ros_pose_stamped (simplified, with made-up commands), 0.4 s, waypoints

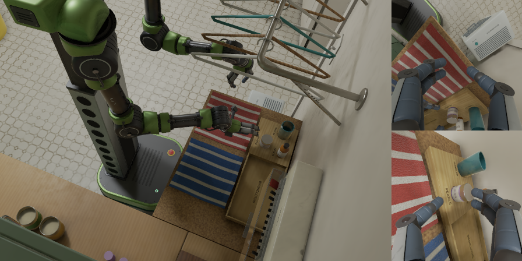R 568 20 972, 80 28 -53, 58 -19 79, 49, tips 0 -33 145, 12 34 146, -12 33 146. L 455 234 1011, -1 -2 -100, 77 64 -2, 36, tips 0 26 145, 12 -26 146, -12 -26 146. Base. Camera 496 -760 2285, -10 47 -87, 96 29 4
right_pose: {position: {x: 0.5681, y: 0.0195, z: 0.9721}, orientation: {x: 0.631, y: 0.604, z: 0.444, w: 0.200}}
right_gripper: {position: 0.0490}
right_thumb: {thumb_x: 0.0000, thumb_y: -0.0327, thumb_z: 0.1453}
right_index: {index_x: 0.0115, index_y: 0.0336, index_z: 0.1465}
right_middle: {middle_x: -0.0115, middle_y: 0.0331, middle_z: 0.1465}
left_pose: {position: {x: 0.4551, y: 0.2345, z: 1.0108}, orientation: {x: -0.423, y: -0.906, z: 0.011, w: 0.002}}
left_gripper: {position: 0.0357}
left_thumb: {thumb_x: 0.0000, thumb_y: 0.0264, thumb_z: 0.1447}
left_index: {index_x: 0.0115, index_y: -0.0265, index_z: 0.1462}
left_middle: {middle_x: -0.0115, middle_y: -0.0265, middle_z: 0.1462}
base: {forward: 0.0000, left: 0.0000, turn_left: 0.000}

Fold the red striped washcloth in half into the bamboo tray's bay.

right_pose: {position: {x: 0.5333, y: 0.0166, z: 0.9583}, orientation: {x: 0.278, y: 0.848, z: 0.406, w: 0.195}}
right_gripper: {position: 0.0411}
right_thumb: {thumb_x: 0.0000, thumb_y: -0.0281, thumb_z: 0.1451}
right_index: {index_x: 0.0115, index_y: 0.0307, index_z: 0.1463}
right_middle: {middle_x: -0.0115, middle_y: 0.0299, middle_z: 0.1463}
left_pose: {position: {x: 0.4574, y: 0.2273, z: 0.9967}, orientation: {x: -0.478, y: -0.878, z: 0.011, w: 0.003}}
left_gripper: {position: 0.0367}
left_thumb: {thumb_x: 0.0000, thumb_y: 0.0274, thumb_z: 0.1457}
left_index: {index_x: 0.0115, index_y: -0.0265, index_z: 0.1472}
left_middle: {middle_x: -0.0115, middle_y: -0.0265, middle_z: 0.1472}
base: {forward: 0.0001, left: 0.0000, turn_left: 0.000}
